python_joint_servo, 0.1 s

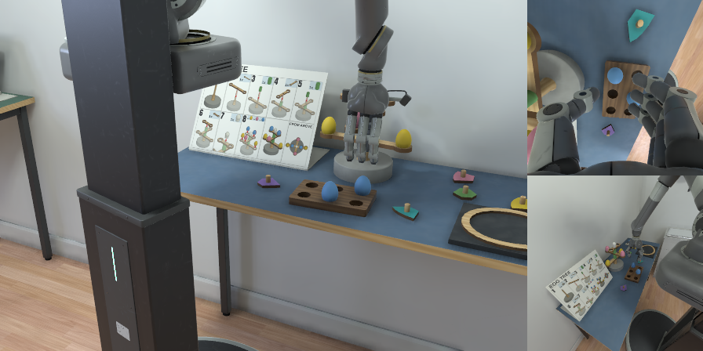R joints 51 54 28 115 131 -31 6, 475 -207 144, -1 1 -100, -93 -37 1, 54, tips 0 -39 176, 30 37 178, 0 37 178, -30 37 178. Torso joints 935. Base. Camera -738 -926 668, 69 61 -39, 66 -75 -1
arm.servo_j([0.896, 0.936, 0.492, 2.004, 2.291, -0.547, 0.107])
arm.gripper.move(0.054)
arm.move_thumb(0.000, -0.039, 0.176)
arm.move_index(0.030, 0.037, 0.178)
arm.move_middle(0.000, 0.037, 0.178)
arm.move_ring(-0.030, 0.037, 0.178)
torso.move(0.935)
base.move(0.000, 0.000, 0.000)

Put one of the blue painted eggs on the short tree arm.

arm.servo_j([0.837, 0.999, 0.422, 1.975, 2.206, -0.472, 0.157])
